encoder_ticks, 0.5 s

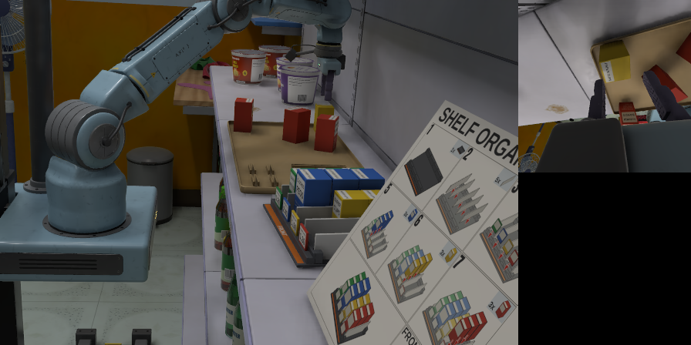R joints -42 51 -14 47 -20 99 4, 590 404 105, 0 -1 -100, -3 -100 1, 50. Torso joints 541. Base. Camera 251 -1194 413, 11 94 -31, 99 -10 6
1565,2634,1894,2588,1823,3169,2097,50,541,0,0,2048

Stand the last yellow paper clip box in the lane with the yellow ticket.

1565,2651,1897,2558,1818,3186,2087,50,541,0,0,2048
